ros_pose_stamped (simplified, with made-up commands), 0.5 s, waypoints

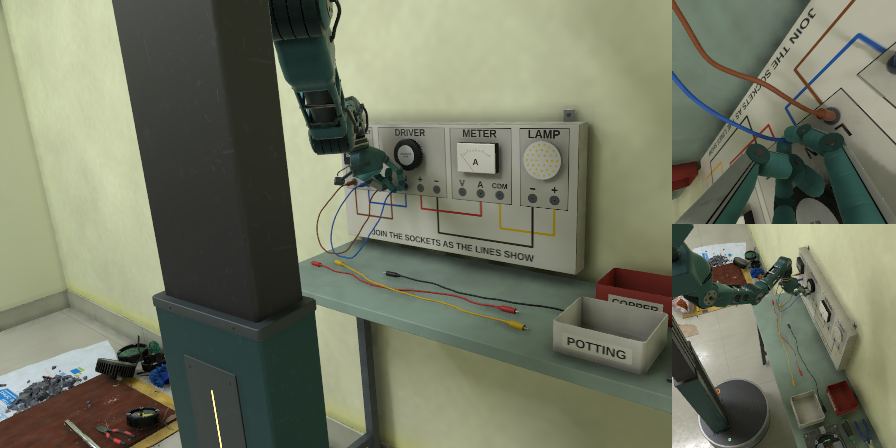R 617 209 1037, 65 -23 -73, 76 12 64, 17, tips 0 30 105, 8 5 152, -10 6 152. Base. Camera -594 -620 1357, 73 63 -26, 63 -77 -9
pose: {position: {x: 0.6174, y: 0.2095, z: 1.0369}, orientation: {x: 0.646, y: 0.667, z: 0.151, w: 0.338}}
gripper: {position: 0.0172}
thumb: {thumb_x: 0.0000, thumb_y: 0.0296, thumb_z: 0.1049}
index: {index_x: 0.0081, index_y: 0.0047, index_z: 0.1518}
middle: {middle_x: -0.0101, middle_y: 0.0058, middle_z: 0.1519}
base: {forward: 0.0000, left: 0.0000, turn_left: 0.000}

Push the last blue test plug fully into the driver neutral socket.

pose: {position: {x: 0.6203, y: 0.2093, z: 1.0379}, orientation: {x: 0.645, y: 0.666, z: 0.157, w: 0.341}}
gripper: {position: 0.0151}
thumb: {thumb_x: 0.0000, thumb_y: 0.0295, thumb_z: 0.1058}
index: {index_x: -0.0085, index_y: -0.0051, index_z: 0.1419}
middle: {middle_x: 0.0066, middle_y: -0.0038, middle_z: 0.1424}
base: {forward: 0.0001, left: 0.0000, turn_left: 0.000}
